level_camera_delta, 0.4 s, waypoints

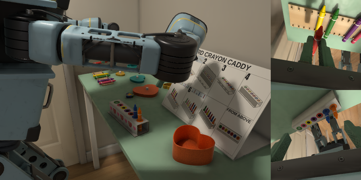R 73 307 772, -47 88 -5, 11 1 -99, 110. L -213 399 1311, -36 92 -17, 41 -1 -91, 13. Base. Camera 500, -1 42 91, 100 2 0

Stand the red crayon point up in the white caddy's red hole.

L578461385494521459496 B500500500
